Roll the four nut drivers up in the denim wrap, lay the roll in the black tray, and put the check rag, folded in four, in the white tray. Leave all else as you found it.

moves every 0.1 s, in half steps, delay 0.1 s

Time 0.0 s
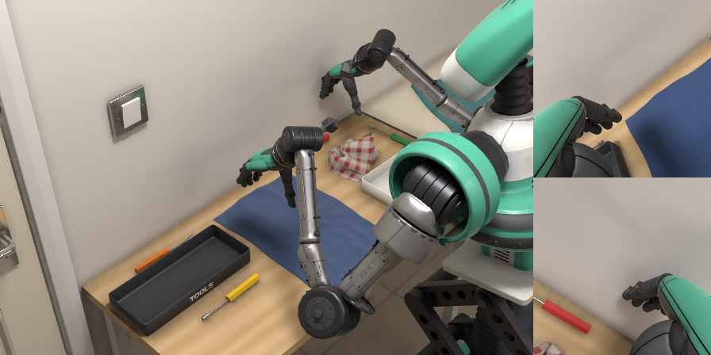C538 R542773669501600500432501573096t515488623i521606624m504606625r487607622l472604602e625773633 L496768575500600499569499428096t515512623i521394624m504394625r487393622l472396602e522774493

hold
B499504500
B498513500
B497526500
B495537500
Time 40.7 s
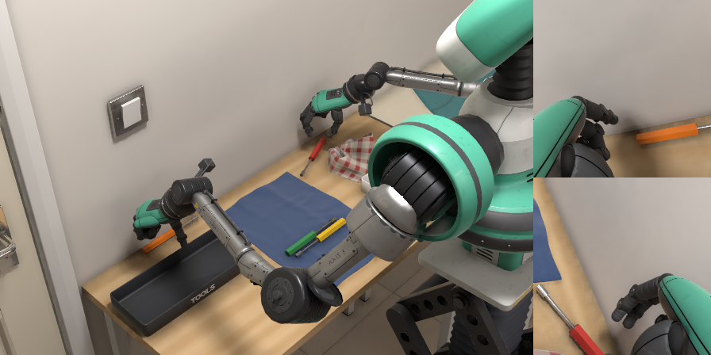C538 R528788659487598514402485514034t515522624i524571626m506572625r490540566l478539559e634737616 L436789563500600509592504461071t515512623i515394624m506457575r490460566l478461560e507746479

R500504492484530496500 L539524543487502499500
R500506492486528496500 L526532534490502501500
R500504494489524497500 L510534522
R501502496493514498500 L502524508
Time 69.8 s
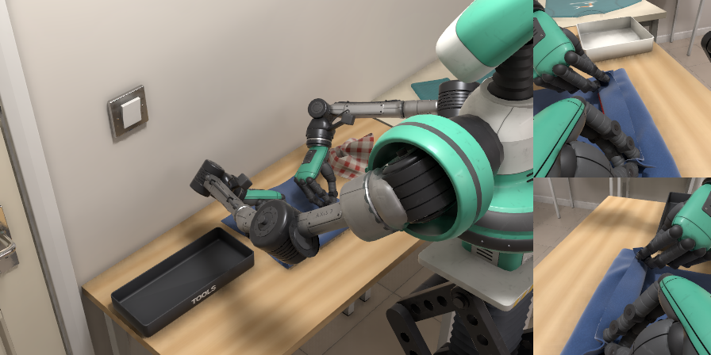C538 R529798597539582458428499431000t516533624i525545624m505542623r490543556l478542551e599735605 L502798571540582459428501431000t516464623i525451625m506454625r490457556l478458551e502736507

hold
R502500499
L500500500
Rt501520493i496493497m500496497r500500501 Lt501480492i496509496m499509494r500500501l500500501
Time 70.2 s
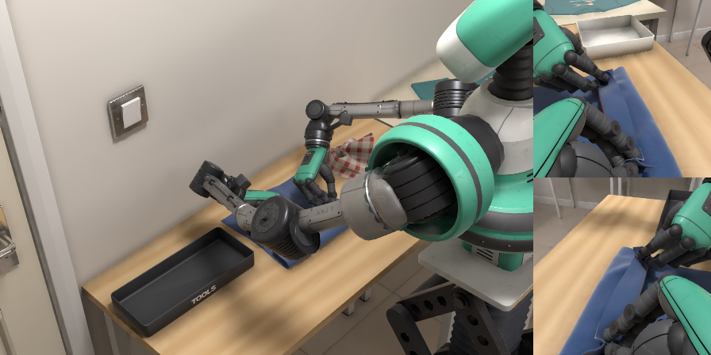C538 R529798597540582459428500431000t516533624i525545624m505542623r490543556l478542551e596734604 L502798571540582459428500431000t516464623i525451625m506454625r490457556l478458551e502735509

Rt500511496i498503500m501507500r500498503l500499501 Lt500491497i498499499m500498498r500501502l500500503
Rt499499500i500514502m501518503r500497508l500499505 Lt499504500i500488501m500485501r500501505l501502506
Rt499495501i499515501m501522503r500498505l501498505 Lt499509501i501485500m500481501r500502505l501502507
Rt499491502i500518500m501519502 Lt499512502i500485500m500483501
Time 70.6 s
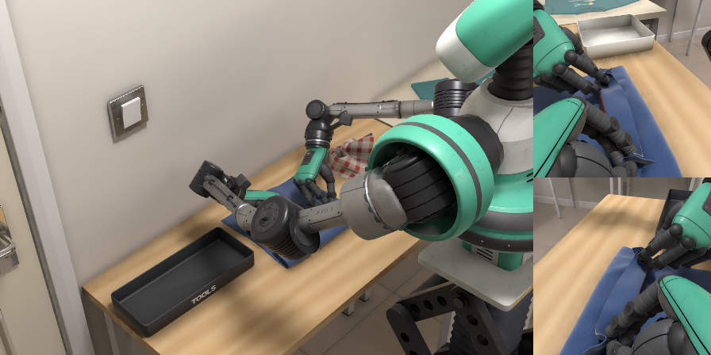C538 R529798598540582459428500431003t516535623i524552626m506553624r490541561l478541554e597734604 L502798571539582459428500431004t516464623i524444625m506445625r490458560l478460555e502735509

Rt500494501i499512500m500509501r500500502l500500502 Lt500507501i500493500m500492500r500500502l500501503
Rt500498500i500506500l500500502 Lt500502500r500500502
Rr500500502 Lm500501500r500500502
R497492505t500496500i500504500m500504500r500500502l500500502 L495492504t500505500i500496500m500496500r500500502
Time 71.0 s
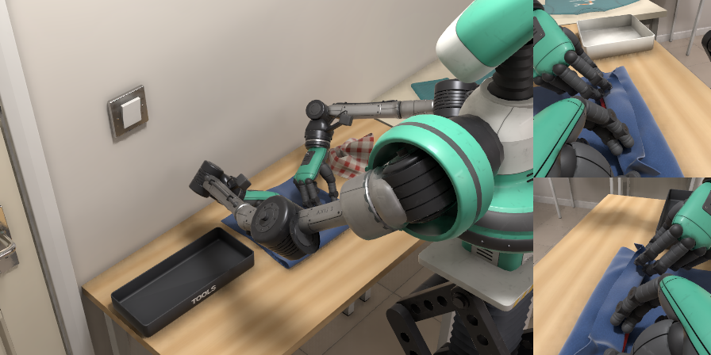C538 R529798598540582459428500431024t515528624i524566625m506566626r490540564l478540557e597734604 L502798571539582459428500431024t515472624i524434625m506433625r490459563l478461559e502735509

R489480513t500492500i500508500m500508500r500500502 L489480512t500508500i500492500m500492500r500500502
R485462519501500502500 L484462515
R489444518503500503500l501499501 L482446511502500501500r500501501
R486446525509500508500 L473446516509500508500r500501501
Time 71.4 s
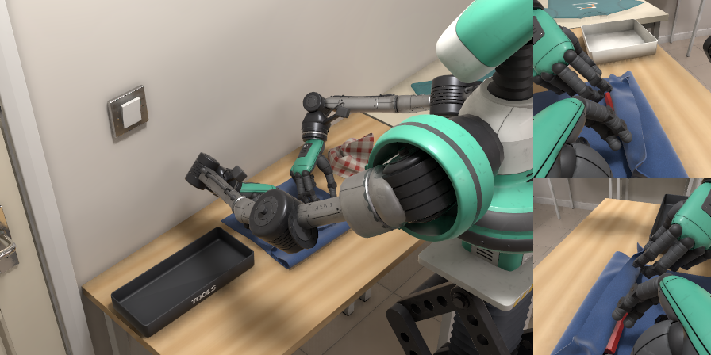C538 R527793600539582459428500431038t515521624i524573625m506574626r490540566l478540559e595732605 L499793574539582459428500431038t515480624i524426625m506426625r490459565l478461559e502733511

R473466537518500518500 L465466529518500518500
R461486547523500522500 L456486542523500522500
R457496552526500524500 L453496547526500526500
R456498550526500526500 L453498547528500525500
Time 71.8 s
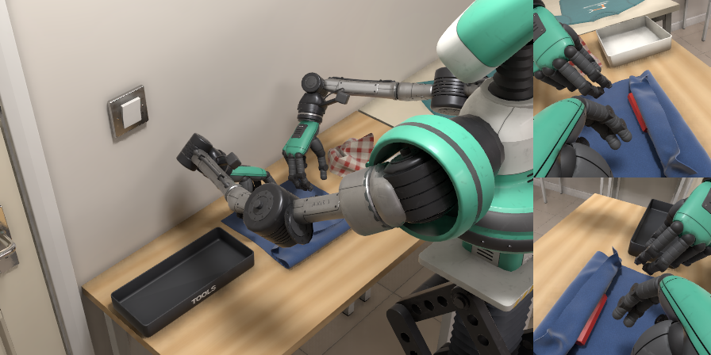C538 R520787609529591470428500431039t515520624i524574625m506574626r490540566l479539560e596729608 L491787581529591470428500431039t515480624i524426625m506426625r490460566l478461559e499730511

R456498548526500526500 L453498547528500525500
R458498550526500526500 L455498546526500526500
R458498550526500526500e495484506 L455498546526500526500e494484508
R463498544526500524500e498488507 L459500539523500522500e495488506
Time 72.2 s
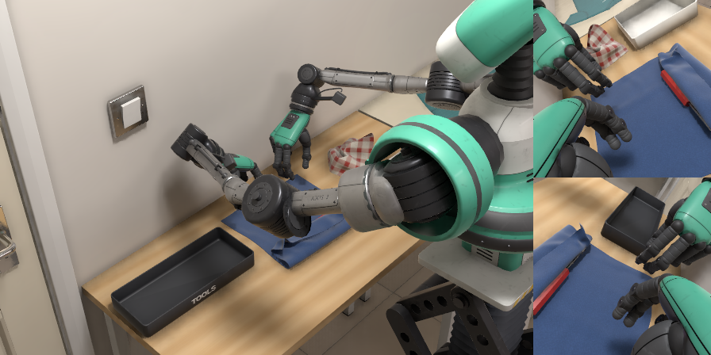C538 R511787620511599488428500431039t515520624i524574625m506574626r490540566l479539560e593725608 L480787591511599489428500431039t515480624i524426625m506426625r490460566l478461559e499727514

R471500536520500519500 L467498530518500518500
R481500522512500513500 L481500520512500511500
L490500509506498507500
hold
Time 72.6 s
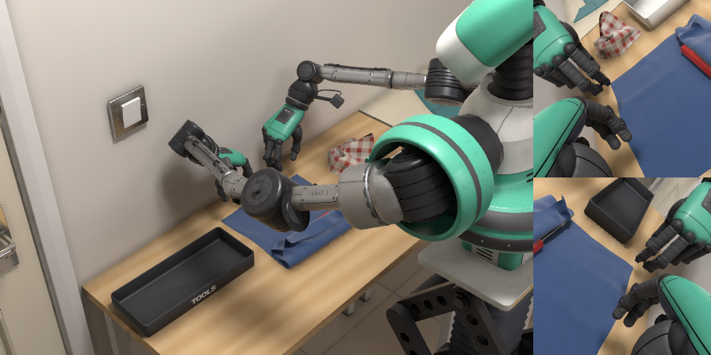C538 R505787627500600500428500431039t515520624i524574625m506574626r490540566l479539560e592723609 L474787597500600500428500431039t515480624i524426625m506426625r490460566l478461559e498725515

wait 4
L502500499
hold
hold
hold
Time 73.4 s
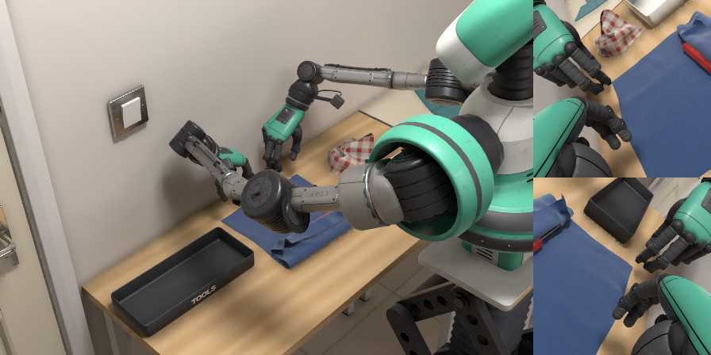C538 R505787627499600500428500431039t515520624i524574625m506574626r490540566l479539560e593724609 L474787598500600500428500430039t515480624i524426625m506426625r490460566l478461559e498725515

R515500485497502503500 L515500485505500494500
R532500466492502509500 L528500469510498491500
R554502443486504517500 L545502447516496485500
R569500428481506522500 L562500432521494479500
